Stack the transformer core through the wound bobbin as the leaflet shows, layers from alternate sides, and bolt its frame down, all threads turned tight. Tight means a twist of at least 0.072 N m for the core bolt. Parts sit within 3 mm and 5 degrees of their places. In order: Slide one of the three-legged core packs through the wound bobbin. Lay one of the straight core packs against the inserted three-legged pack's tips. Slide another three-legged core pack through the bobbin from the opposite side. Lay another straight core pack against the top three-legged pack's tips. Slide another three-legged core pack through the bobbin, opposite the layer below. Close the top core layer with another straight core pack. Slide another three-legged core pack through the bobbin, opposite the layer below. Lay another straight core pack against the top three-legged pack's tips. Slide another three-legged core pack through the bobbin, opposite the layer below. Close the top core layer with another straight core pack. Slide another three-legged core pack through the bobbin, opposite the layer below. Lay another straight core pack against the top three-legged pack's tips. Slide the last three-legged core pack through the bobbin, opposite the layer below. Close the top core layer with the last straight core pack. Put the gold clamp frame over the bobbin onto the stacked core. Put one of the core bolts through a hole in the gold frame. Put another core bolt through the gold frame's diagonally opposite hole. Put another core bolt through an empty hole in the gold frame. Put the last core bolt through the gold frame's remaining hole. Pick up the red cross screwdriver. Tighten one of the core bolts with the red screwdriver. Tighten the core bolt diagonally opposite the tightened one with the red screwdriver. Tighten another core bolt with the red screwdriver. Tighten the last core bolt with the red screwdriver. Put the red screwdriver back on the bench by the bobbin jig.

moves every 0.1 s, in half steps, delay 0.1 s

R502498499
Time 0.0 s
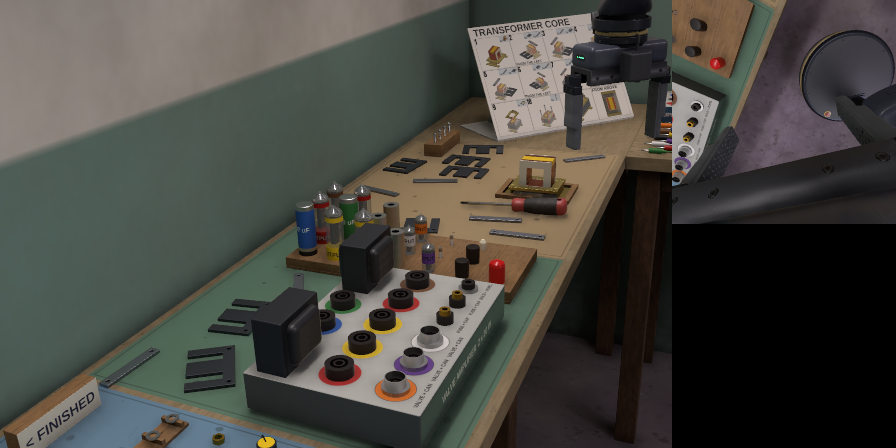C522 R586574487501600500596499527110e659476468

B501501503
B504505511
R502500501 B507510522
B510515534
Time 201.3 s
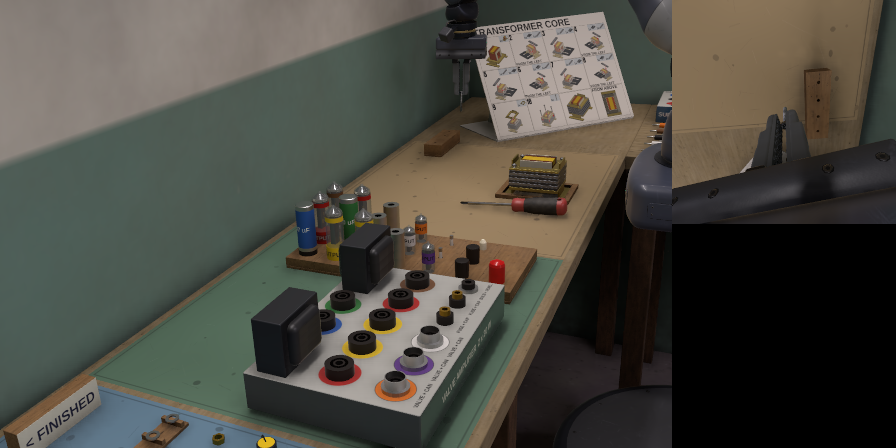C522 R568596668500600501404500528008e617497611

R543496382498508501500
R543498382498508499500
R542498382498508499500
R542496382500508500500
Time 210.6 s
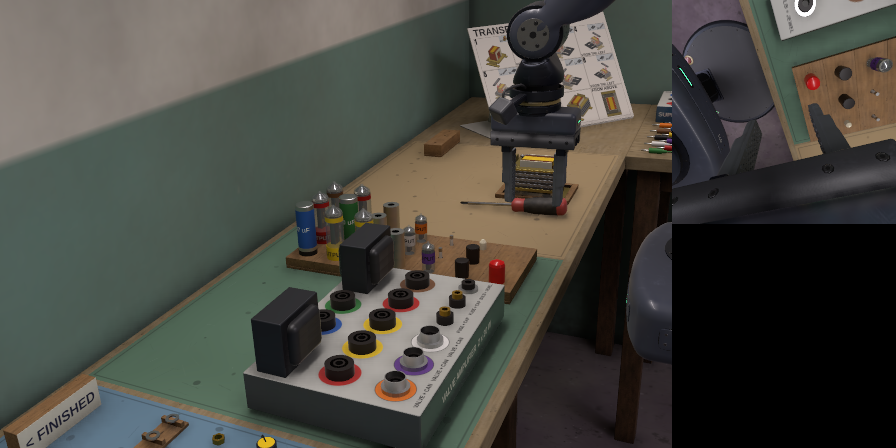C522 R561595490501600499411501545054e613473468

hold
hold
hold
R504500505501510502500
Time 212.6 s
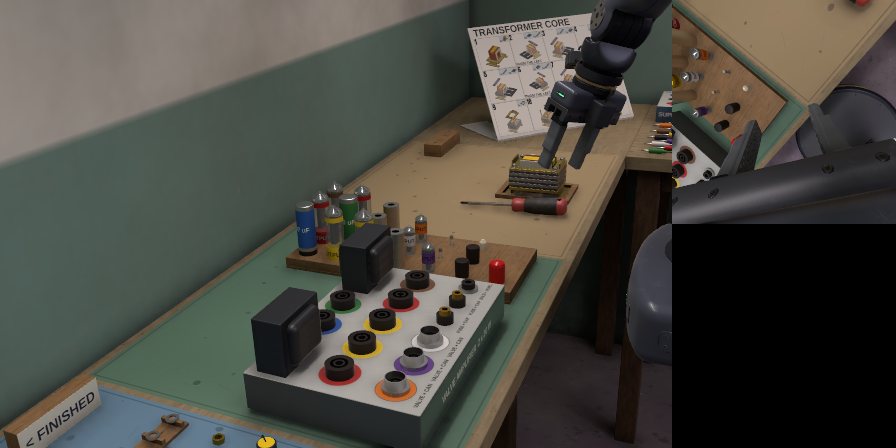C522 R581594530468594514592527528054e617473472

R530498556475588528500
R530498554471586529500
R530498554469584532500
R530498556467584532500
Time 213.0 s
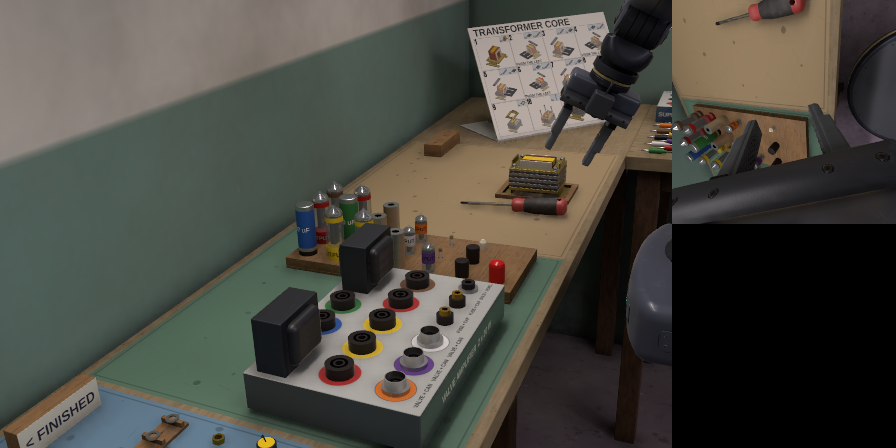C522 R588594542460589519580545459054e618474480

R530498554466582533500
R530498554464582533500
R532500553462582536500
R530506554460578536500
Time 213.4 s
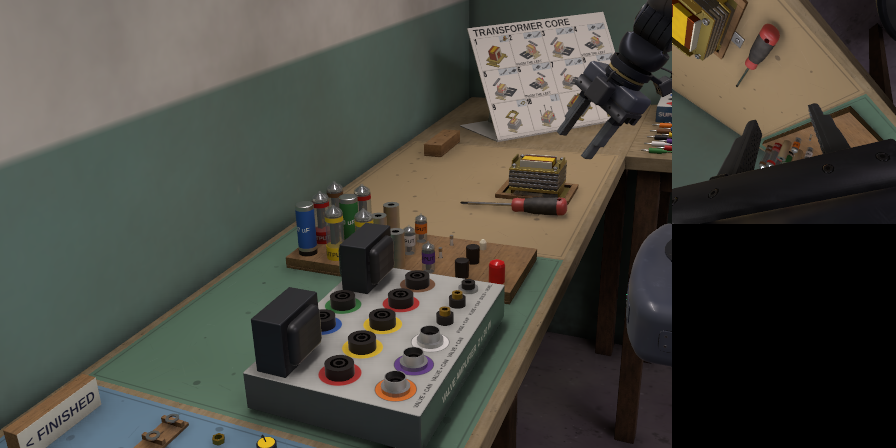C522 R593594552452585523534542416054e620476488

R530518554458576537500
R526544549460568534500
R524568541465558531500
R516582527479538521500
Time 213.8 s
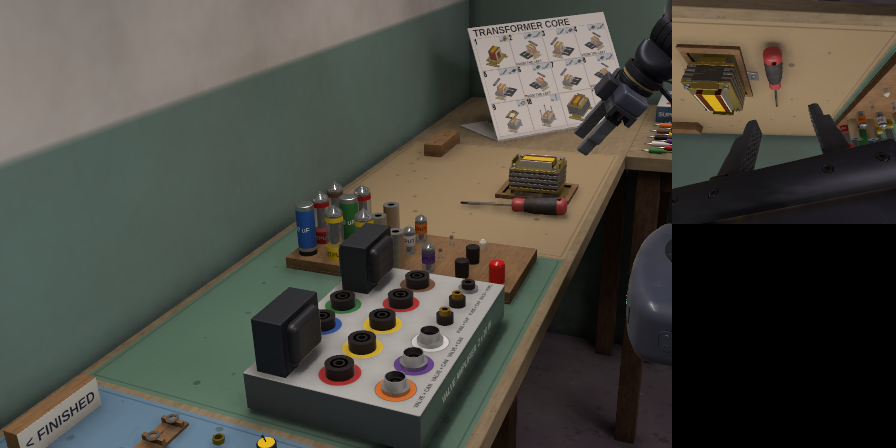C522 R600598564445579526474514404054e625481502

R508580512490518509500
R503560503
R500536500
R499516498
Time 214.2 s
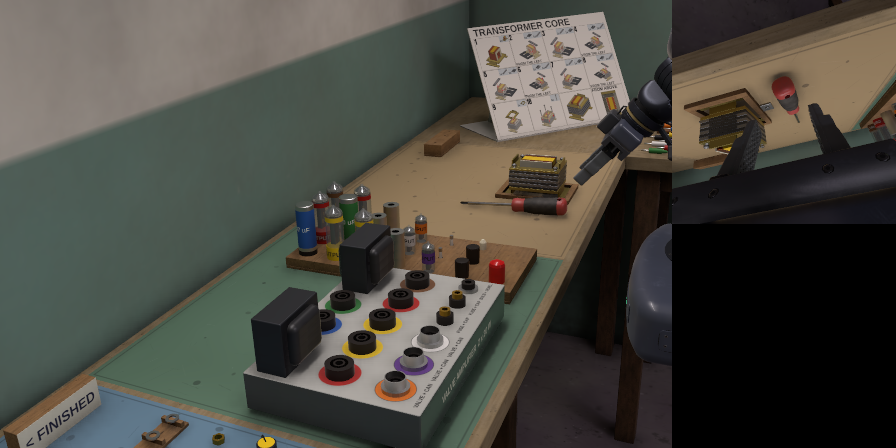C522 R602615568442577528456499410054e630491518

hold
R499500498
hold
R498500499
R490508503
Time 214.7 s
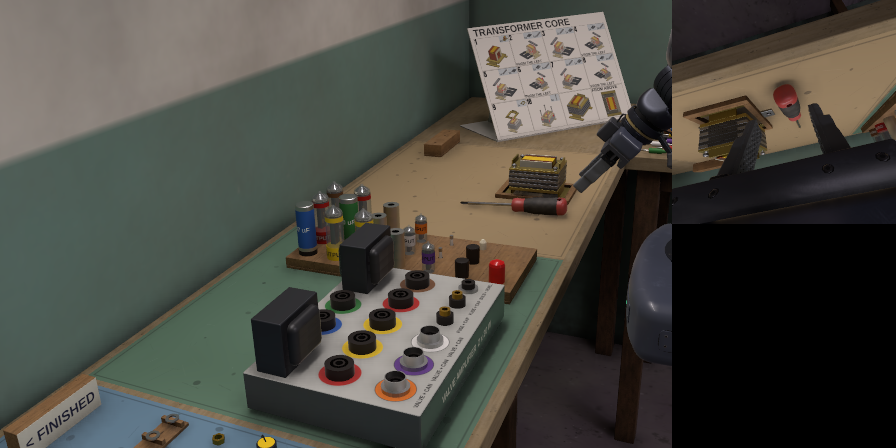C522 R602617567442577528456500410054e630493520

R483518505
R470532511
R460542513
R461544515
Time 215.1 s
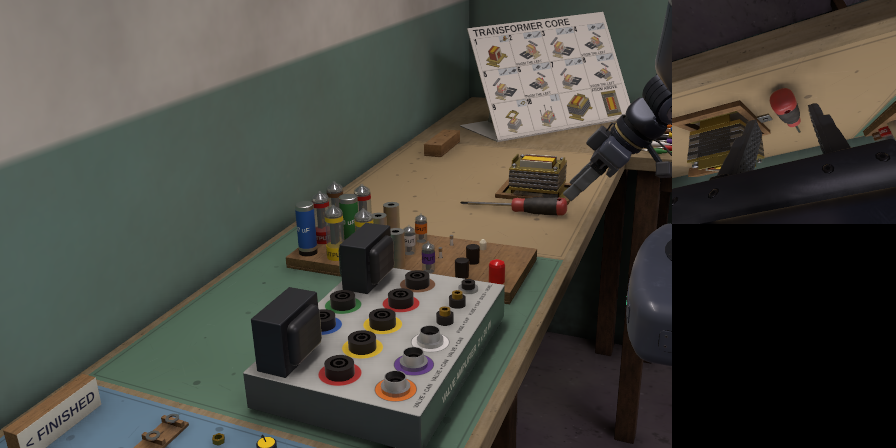C522 R595623569442577528456500410054e627498526

R468540513
R476530511
R484522509
R491512505
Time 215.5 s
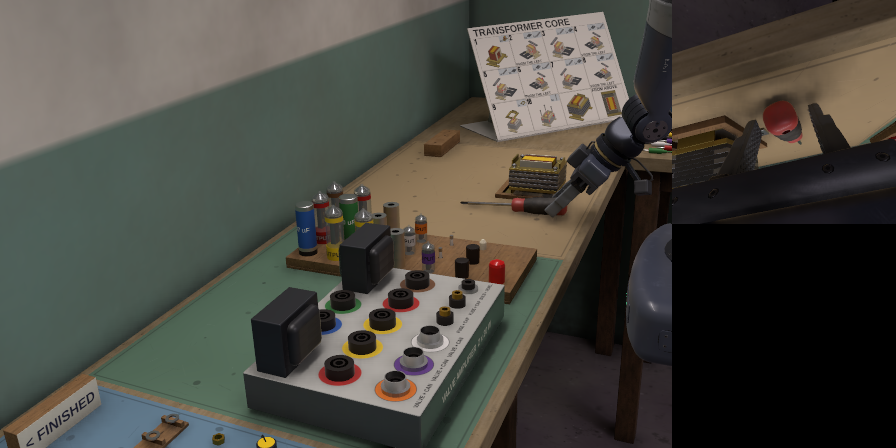C522 R590630572442577528456500410054e624503532

hold
hold
R499498498500500500497
hold
R500498500500500500497
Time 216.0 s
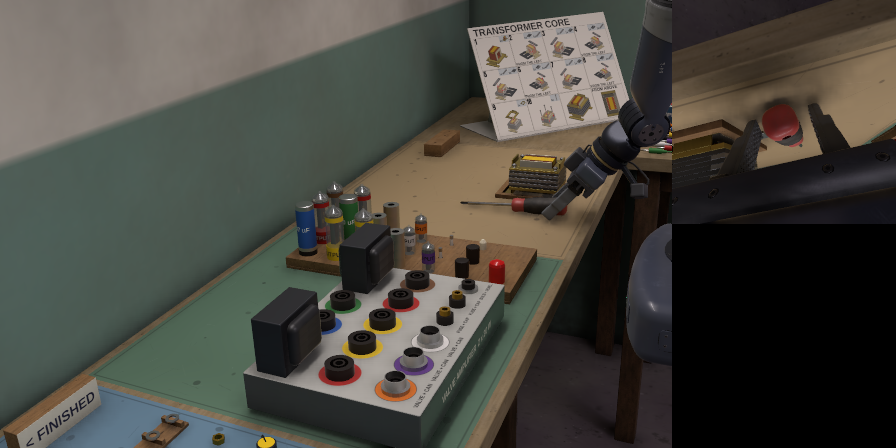C522 R589631572442577528456500410051e623504533

hold
R500500500501500502497
R499500498
R501500498500500500497
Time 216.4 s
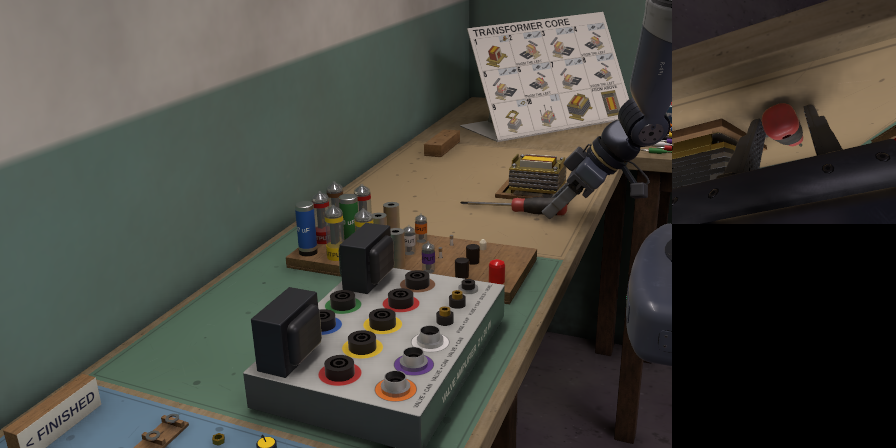C522 R589631572442576528456500410045e623504533

hold
R500498500500500500497
hold
R500498500500500500497
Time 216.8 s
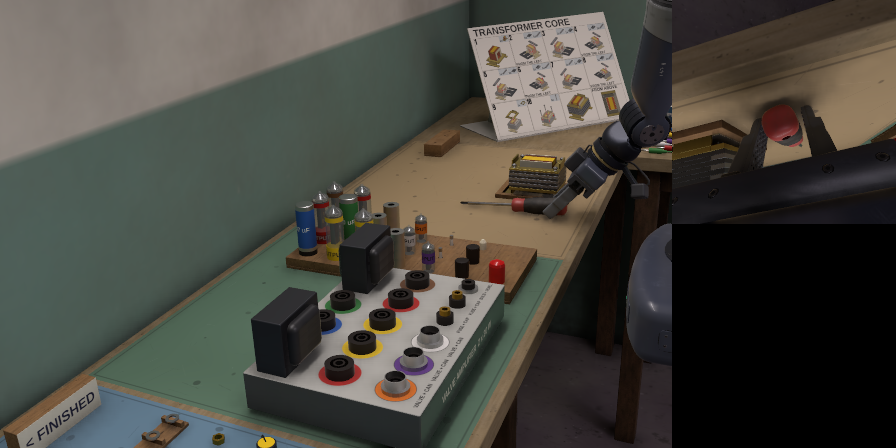C522 R589631572442576528456500410039e623504533

R499500498
R499500498500500500497
hold
R500500500500500500497
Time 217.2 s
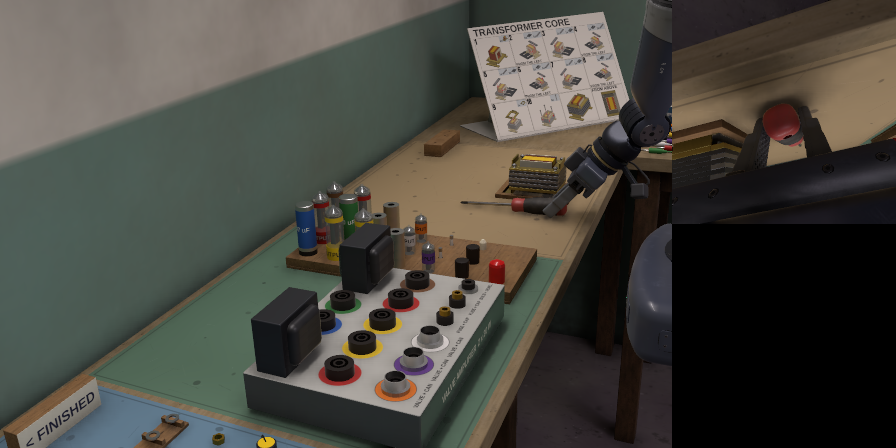C522 R589631572442576528456500410034e623504533

hold
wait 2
R502490499498500494500
R506476498495498489500
R512454497490496480500
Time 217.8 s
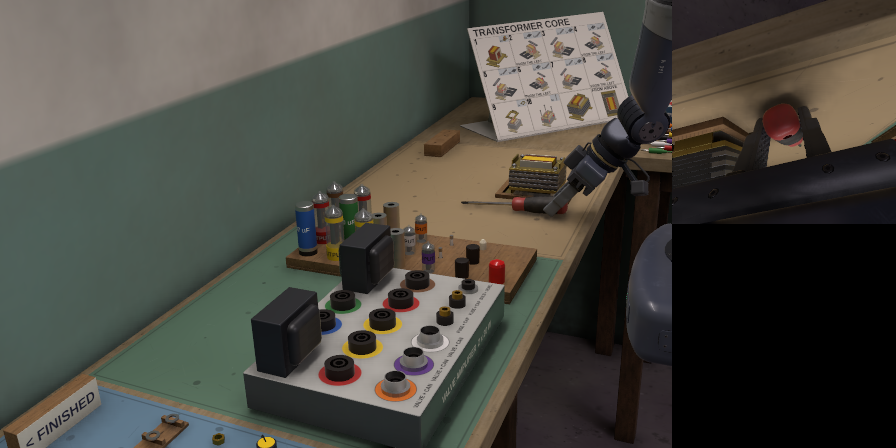C522 R590629572445579526457500410033e622502531

R516436498486494471500
R515428502484492467500
R514430504486490465500
R512430507485488461500
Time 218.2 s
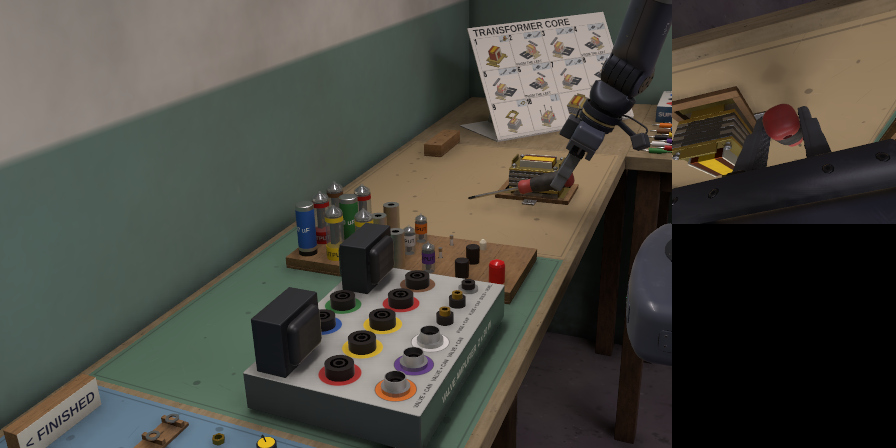C522 R593615573464592515463500407033e617490517

R509428510481486455500
R504428513481484449500
R496432516482482445500
R487438514484482442500
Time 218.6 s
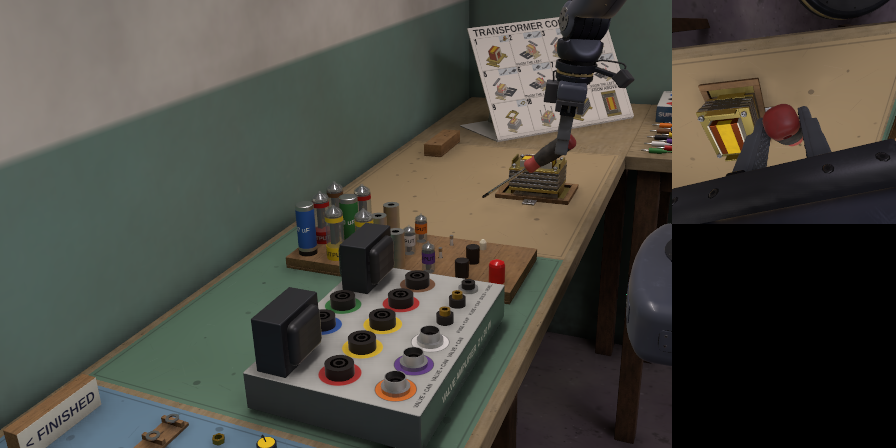C522 R594600576500600500474500403033e609487512

R479446512486482442500
R472454510488480443497
R466466505492478444500
R463478500494478443500
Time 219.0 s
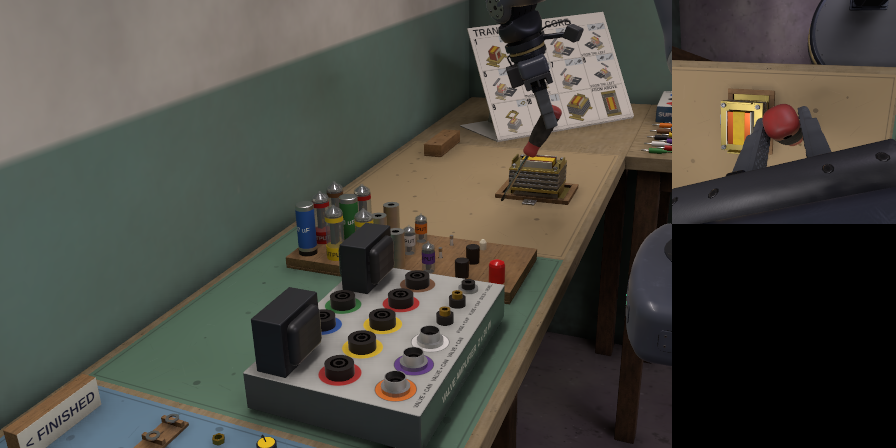C522 R589590579537593496487501401033e599490514

R459494495495478445500
R460504491498478449500
R468510488499482459500
R479512491499488475500
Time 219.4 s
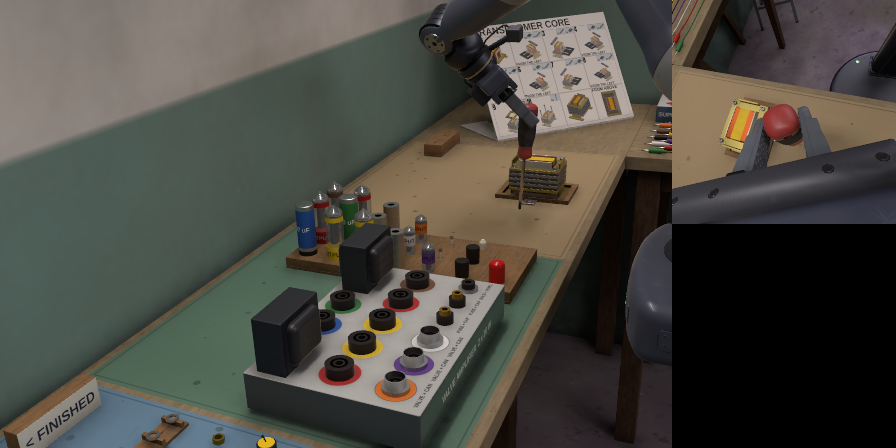C522 R580589577573568504505500400033e580502518

R493514496499496496500
R499516498499500517500
R501518498497500540500
R501518498495500557500
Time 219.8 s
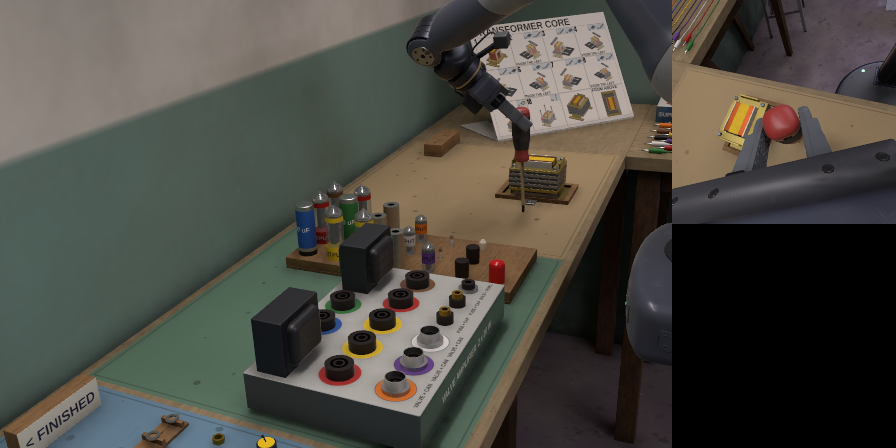C522 R578590577570571506507501400033e579502518

R501516498495500562500
R499514498495500564500
R499514498495500564500
R499512498494500560500
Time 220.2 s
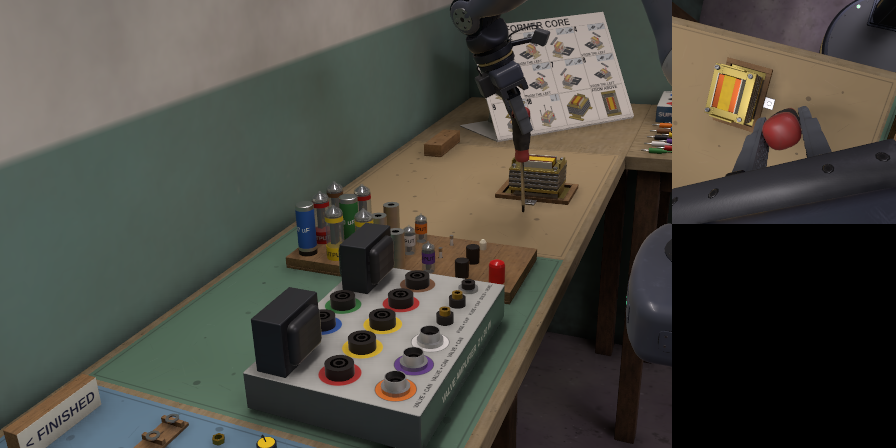C522 R578592577528596503507501400033e595490512

R499510498495500549500
R499508498498500536500
R499506498498500521500
hold
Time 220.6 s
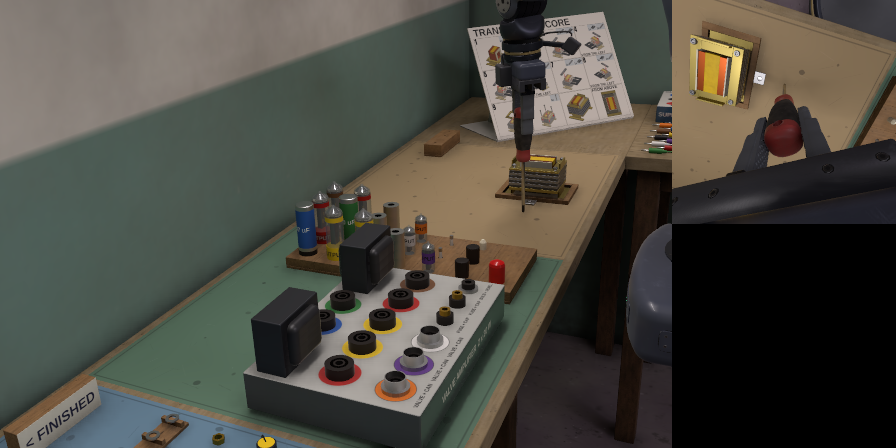C522 R578593576503600501508501400032e601487510

hold
R500504500499502502497
hold
R502502499501502502490
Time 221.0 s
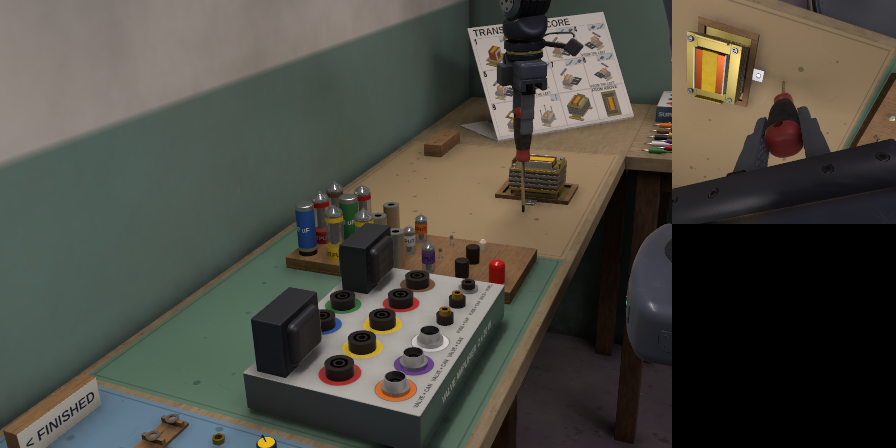C522 R577593577502600500507500400032e602487510

R501492498501500502490
R502476499501494502490
R504456505501470502500
R505448509500444500500
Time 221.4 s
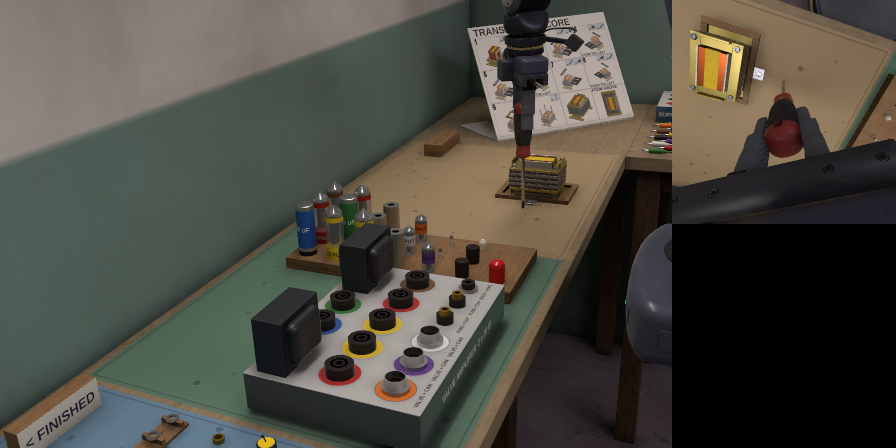C522 R578589577501600500517500401031e603486509

R506458513500422500500
R506474515500408500500
R506482515500402500500
R504484515500400500500
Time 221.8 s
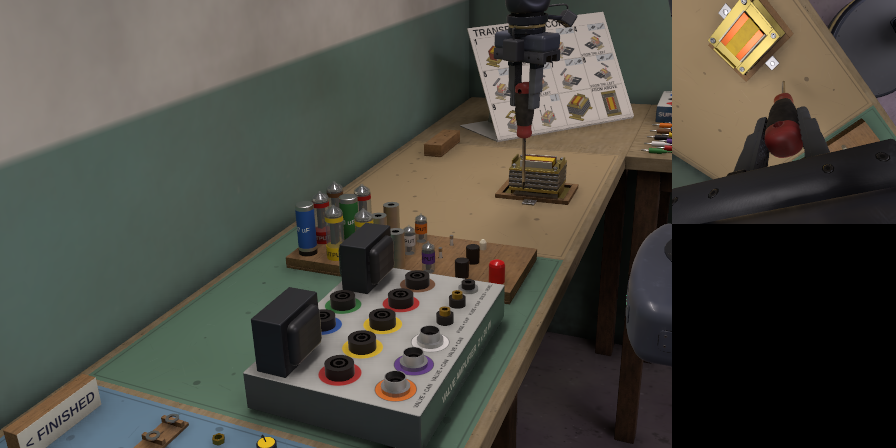C522 R579582580501600500567500426031e604485508

R504486515502400499500
R506486515502400499500
R508484514500400500500
R506484515500400500500
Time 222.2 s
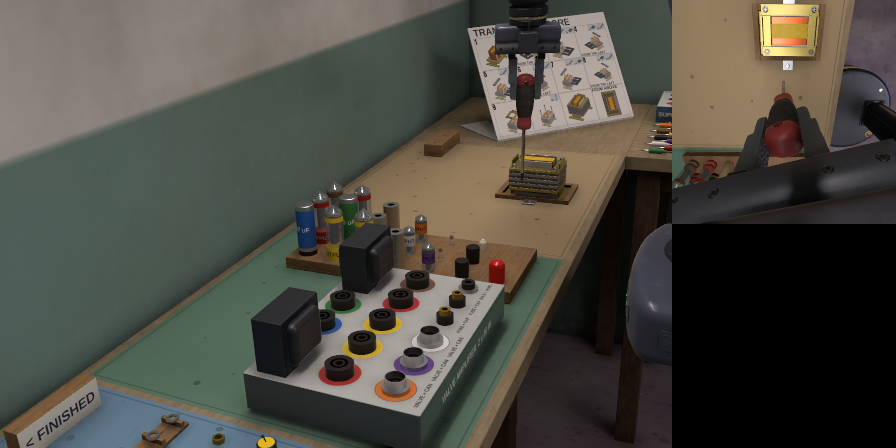C522 R580579583500600501600500492031e604486509

R506484515501400498500
R506484515501400498500
R506484515502400499500
R506484515502400499500
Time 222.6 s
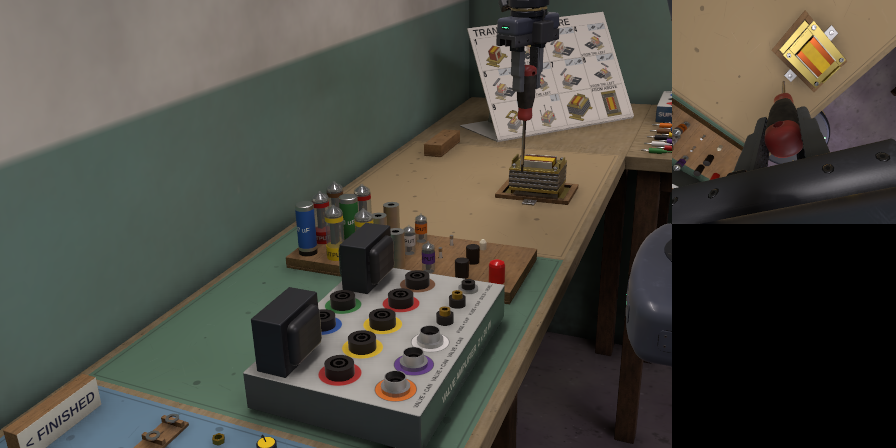C522 R581576587500600501579499562031e605487510

R506484515501400498500
R506484515501398498500
R506486515501400498500
R506484515502400499500
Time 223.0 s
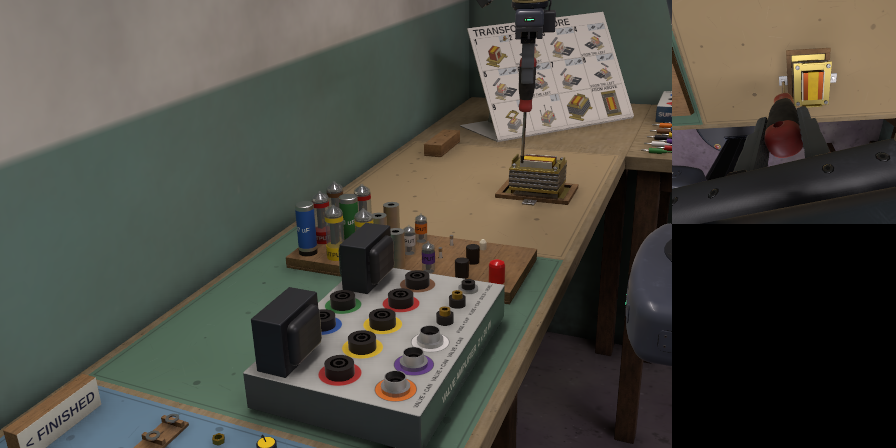C522 R582572591500600502506498600031e605488512

R506484515502400499500
R506484515501400498500
R504484515501400498500
R506484513501400498500
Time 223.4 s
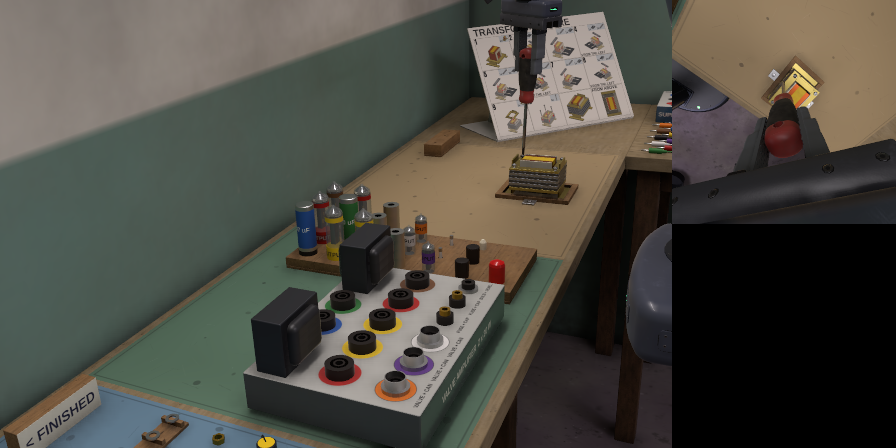C522 R583569594500600502436499577031e606489514

R506484515501400498500
R506490515501402498500
R506506513502412499500
R505518511502426499500
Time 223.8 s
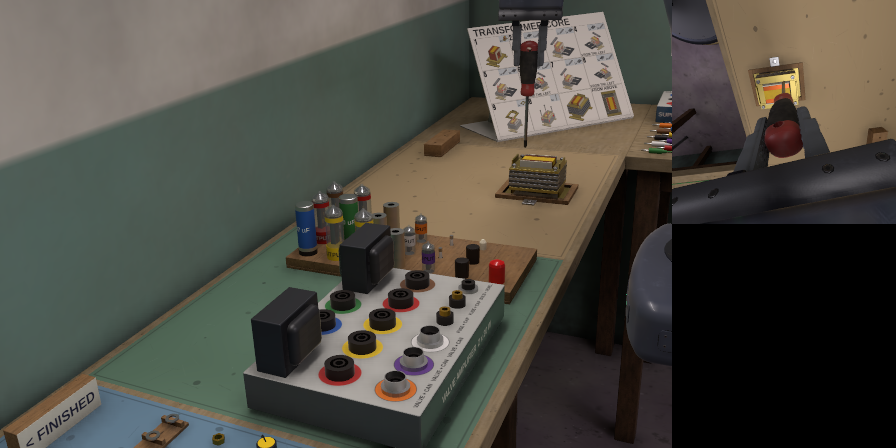C522 R584568597500600502403500523031e606490516

R504526505502456499500
R500524500502484499500
R499512498
R499502498500500500500
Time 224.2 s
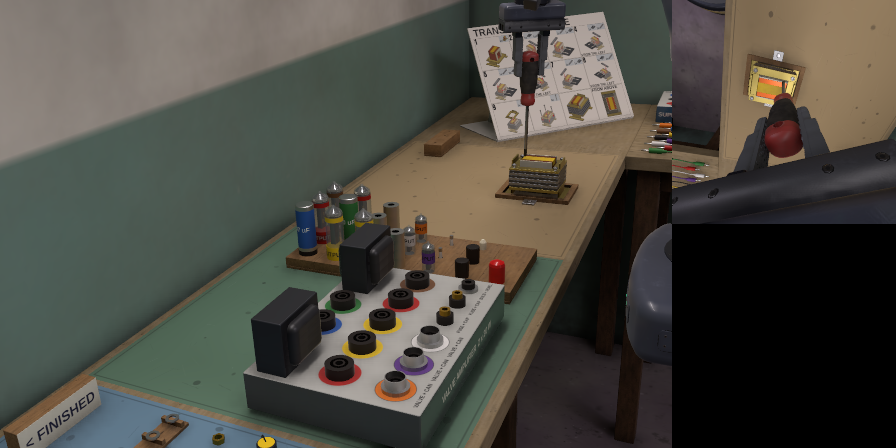C522 R585573599500600503400500496031e606491518

hold
hold
R501498498
hold
R501498498
R501498498
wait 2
R488500501
R474502505
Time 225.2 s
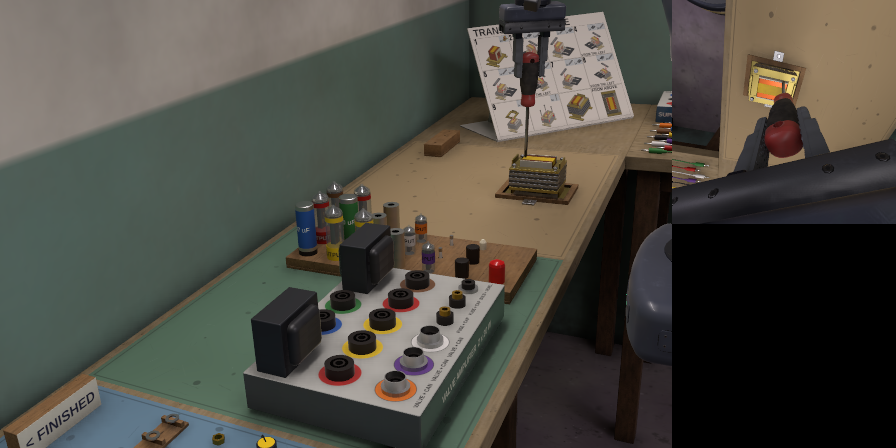C522 R585573599499600503400500496031e606491518

R474510505
R484518502
R492518500
R498514499500508500500
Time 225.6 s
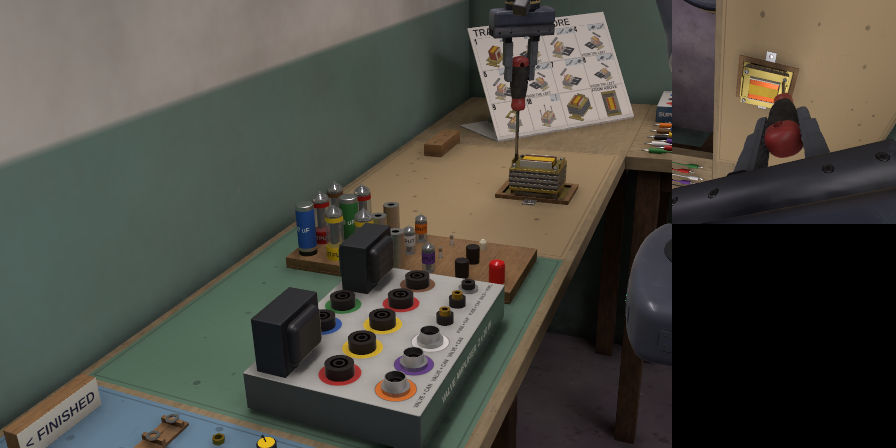C522 R580576600500600502400500496031e603494520

R499506498500548500500
R499502498500592500500
R499500498498614501500
R500500500498618501500
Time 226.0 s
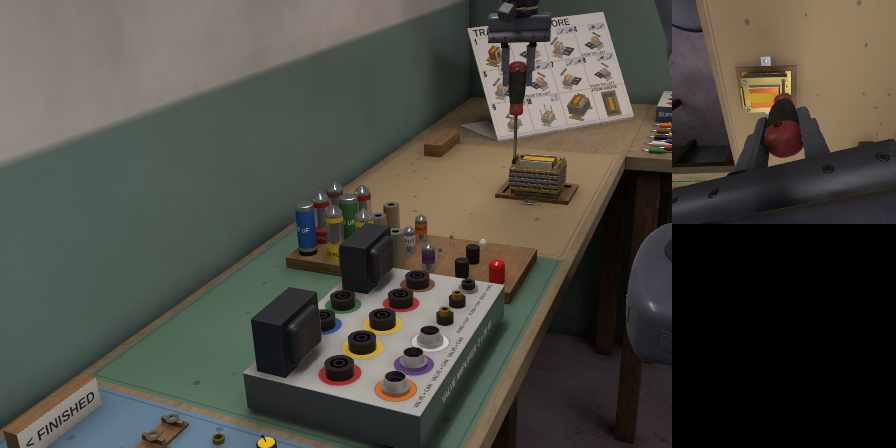C522 R579577600501600503409500542031e603494520

R500500500498618501500
R500500500498620501500
R502500499501620502500
R502500499500618500500
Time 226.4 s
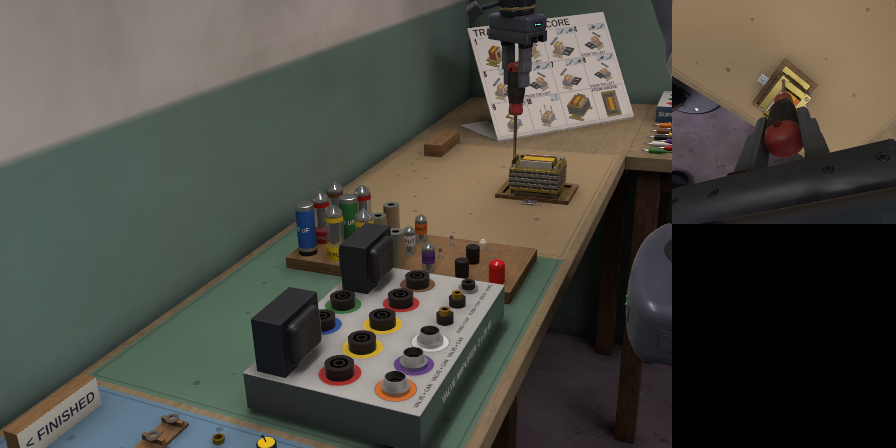C522 R579577600503600501475500597031e602495522

R500500500500618500500
R500500500500620500500
R502500499500620500500
R502500499501618502500
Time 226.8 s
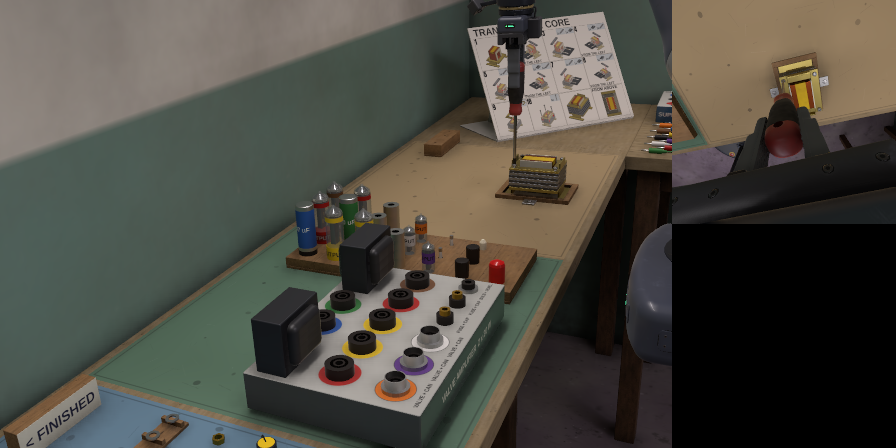C522 R579577600503600498560500580031e602496523

R504500499500618500500
R502500499500618500500
R502500499498618501500
R502500499500620500500
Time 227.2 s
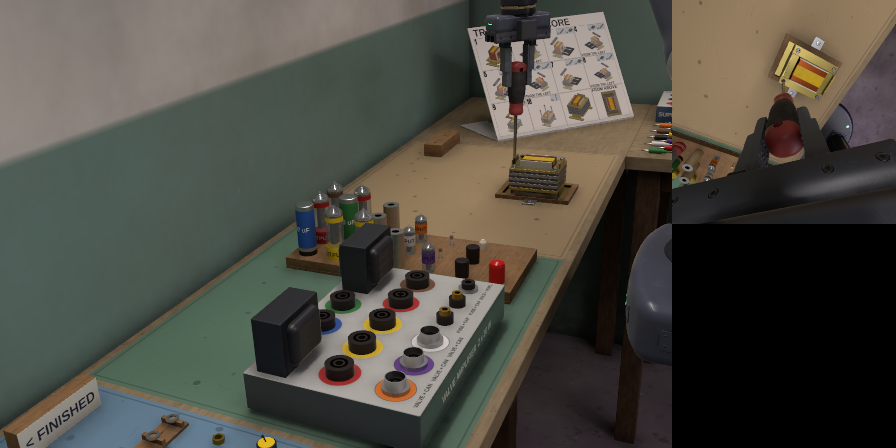C522 R580577600500600497600500504031e603496523

R501500498500618500500
R503500497500618500500
R501500498498620501500
R501500498498620501500
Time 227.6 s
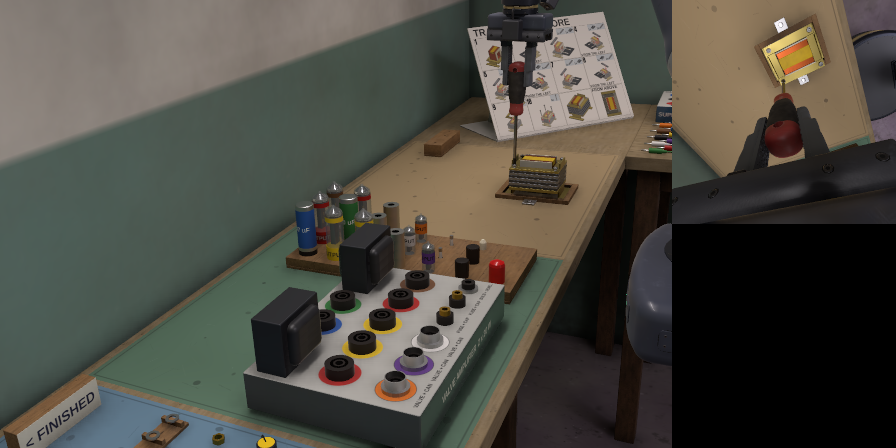C522 R580577600498600498566500425031e604496522

R501500498498618501500
R501500498498618501500
R501500498498618501500
R499500496499620498500
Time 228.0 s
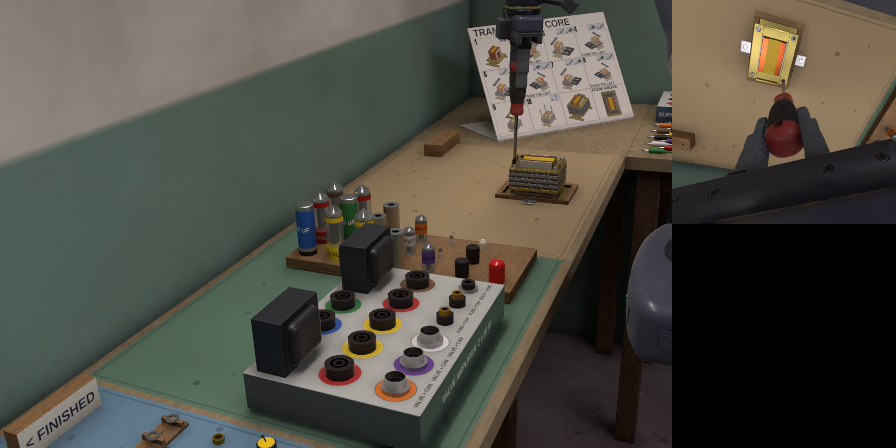C522 R580577600497600500494500400031e604495522

R499500496498620499500
R501500498498612501500
R501500498498568501500
R499500498500524500500
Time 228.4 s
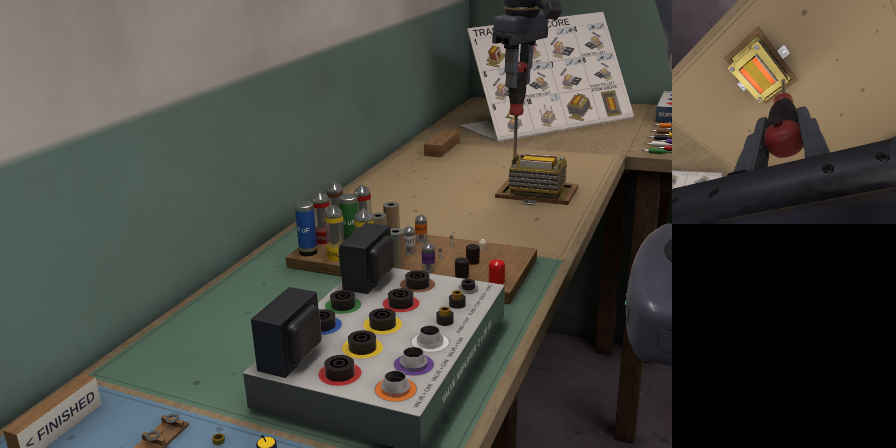C522 R580577600498600502416499446031e604494520

hold
hold
R502494499500454500500
R502488499500406500500
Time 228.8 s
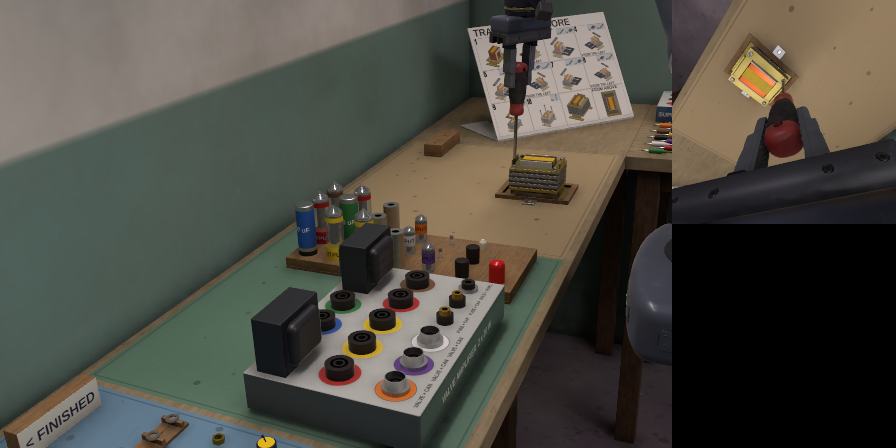C522 R580577600498600502416500446031e604494520

R502488499500388500500
R502494499502388499500
R502498499502390499500
R500498500500388500500
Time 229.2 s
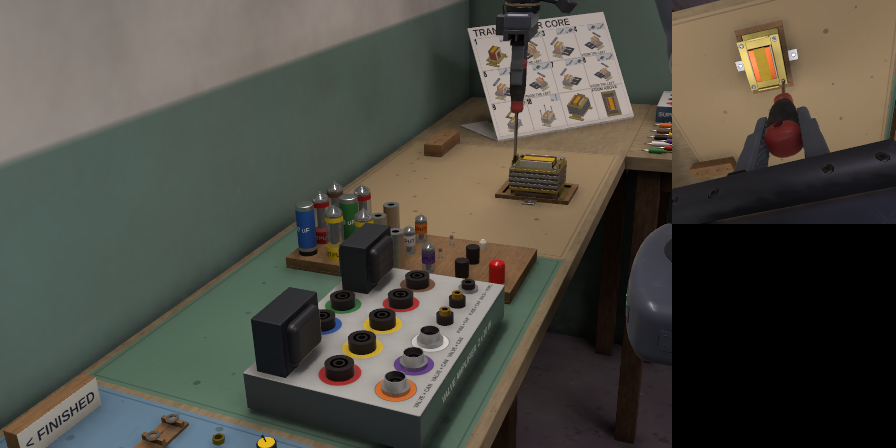C522 R580576600497600500472500404031e604494521

R500498500500388500500
R500498500502388499500
R499498498502388499500
R499498498500388500500
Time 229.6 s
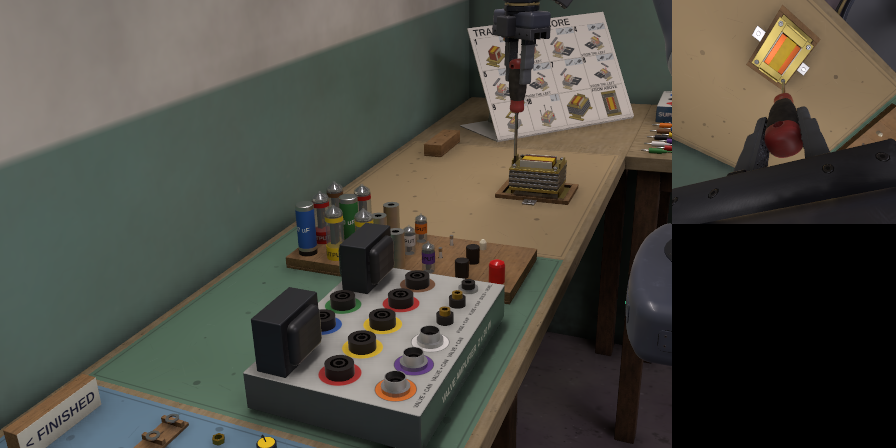C522 R580576600498600498553500415031e604495522

R500498500500388500500
R500500500502388499500
R499500498502388499500
R499500496500388500500
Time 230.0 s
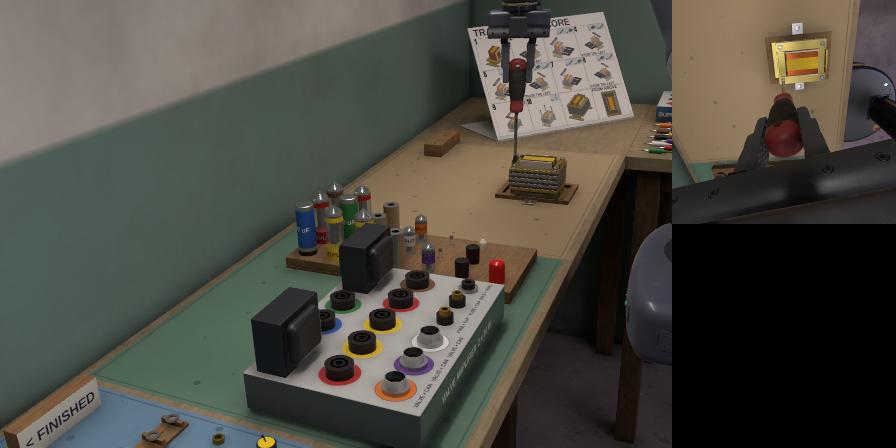C522 R580576601500600497598500483031e603496523

R499504498500388500500
R499510498502402499500
R499508498502480499500
R502502499500564500500
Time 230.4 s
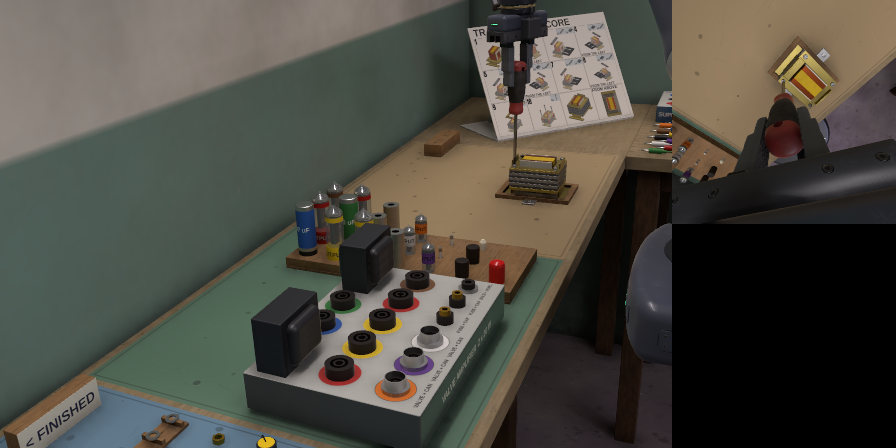C522 R579577600502600498580500560031e602496523

R502502499498606501500
R502502499500614500500
R501502498500616500500
R504502499500616500500
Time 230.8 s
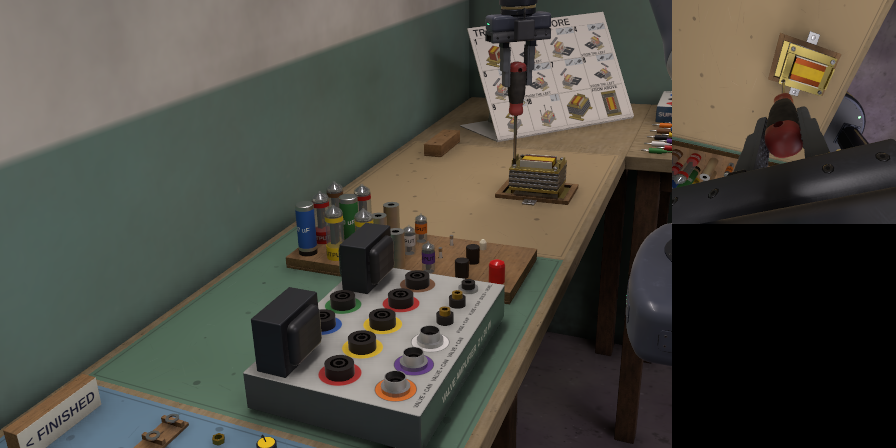C522 R580577600500600497600500500031e603496523

R504502499498616501500
R504502499498614501500
R501502498500616500500
R501502498500616500500
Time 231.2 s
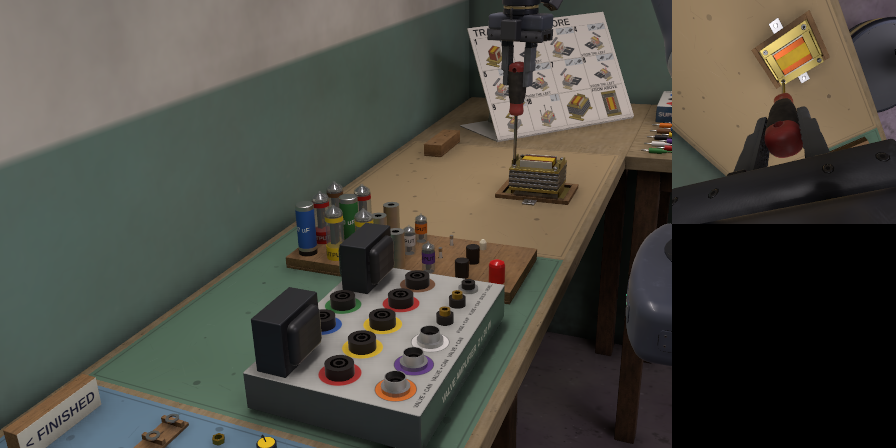C522 R580577600498600498559500419031e604495522

R501502498500614500500
R501502498498616501500
R501502498498614501500
R501502498500614500500
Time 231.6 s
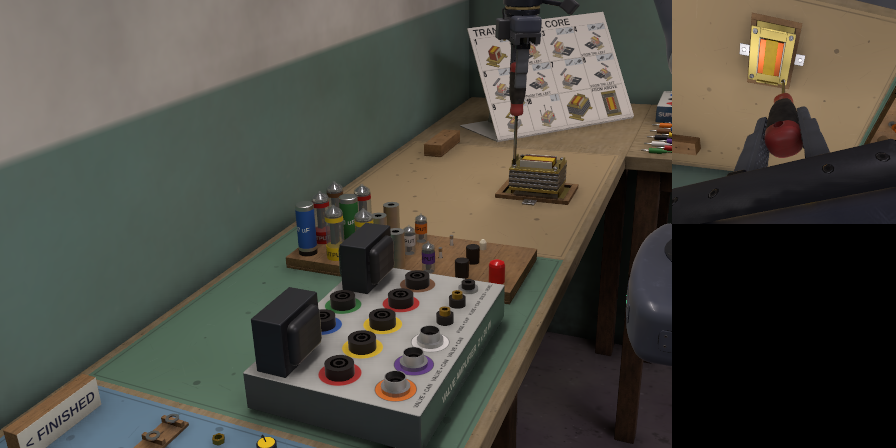C522 R580577600497600500478500402031e604494521

R499502498500614500500
R499502498498606501500
R499502498500568500500
R501502498500526500500
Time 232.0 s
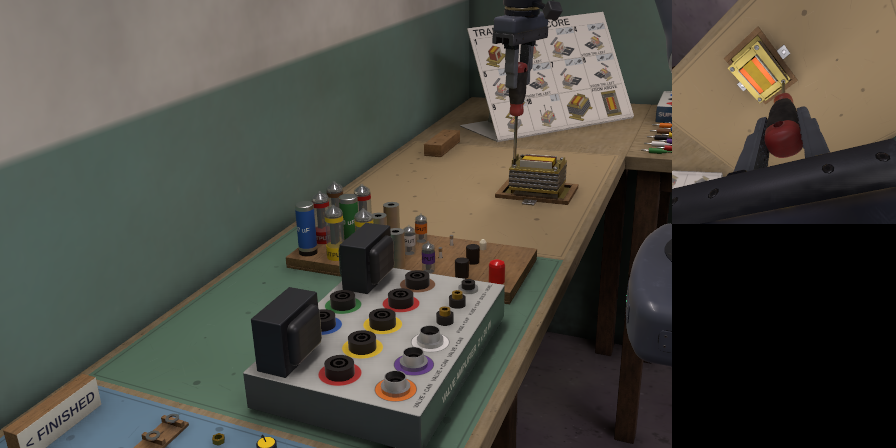C522 R580577600498600502420500440031e604494521

hold
hold
R502494499500452500500
R502488499499402498500
